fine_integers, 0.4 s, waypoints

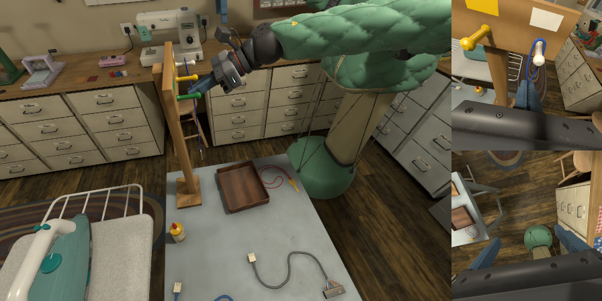R 739 53 413, 0 0 -100, 0 -100 0, 110. L 880 444 346, 88 -1 -47, -1 -100 0, 3. Camera 872 926 629, -9 -68 -73, -98 18 -4
73929,5256,41324,31391,-6,-50,11000,88002,44364,34622,26869,-180,16205,279

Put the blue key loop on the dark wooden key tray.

73777,5137,41463,31403,-9,-17,11000,78230,46535,46153,29031,-223,11988,0
